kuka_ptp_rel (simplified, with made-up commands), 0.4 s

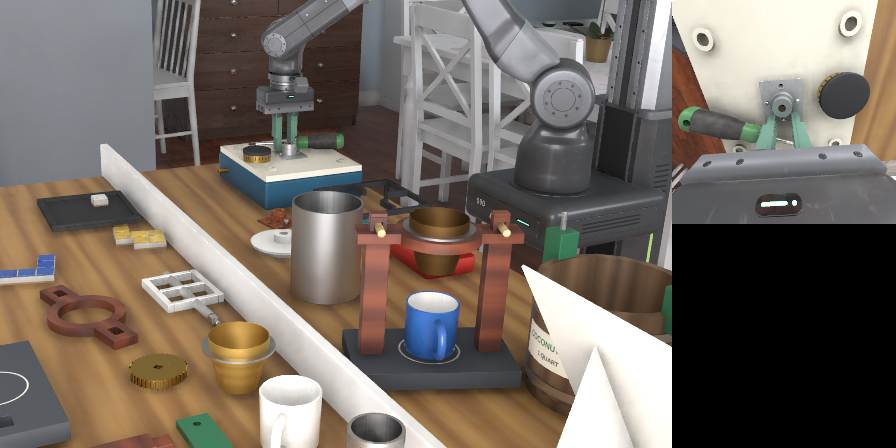R joints 40 50 78 0 52 51, 442 -403 867, 0 0 -100, 100 -1 0, 20. Torso joints 453. Base. Camera 1314 1323 1403, -47 -81 -34, -87 49 4

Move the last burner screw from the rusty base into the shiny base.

PTP_REL {A1 -1.13, A2 -3.20, A3 0.07, A4 -0.30, A5 3.12, A6 1.06}
